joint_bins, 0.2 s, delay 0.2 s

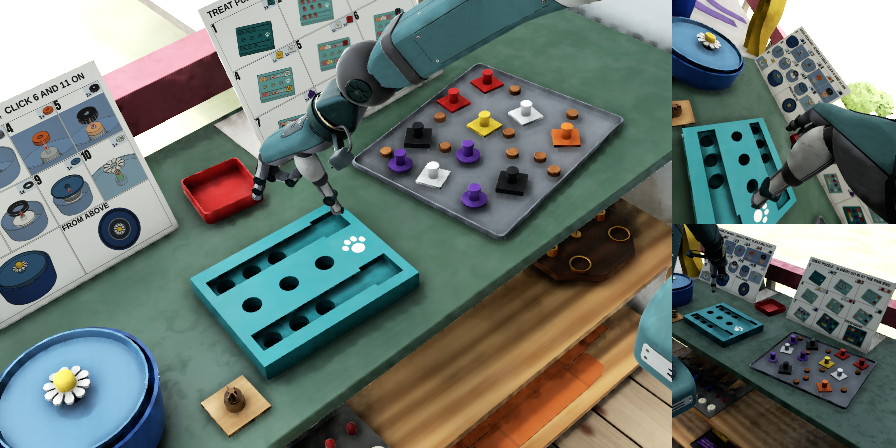R joints -35 31 97 15 1, 560 373 1022, 0 1 -100, 82 57 0, 71, tips 15 -12 123, 16 105 124, 6 44 79. Torso joints 663. Camera -222 764 1785, 63 -36 -68, -57 -82 -9

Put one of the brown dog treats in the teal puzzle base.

134 128 131 125 128 140 128 139 129 128 118 129 128 128 128 128
